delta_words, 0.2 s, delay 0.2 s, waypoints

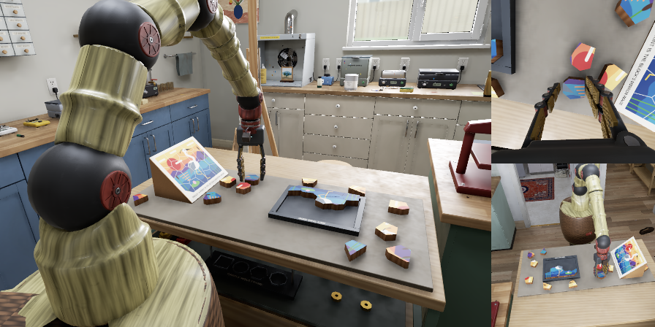R 7 460 1019, 0 100 0, -99 0 15, 58. Base. Camera 1359, -1 38 93, 100 3 0

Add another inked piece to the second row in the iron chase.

R right 0 tipaway 0 close 18 B500499500
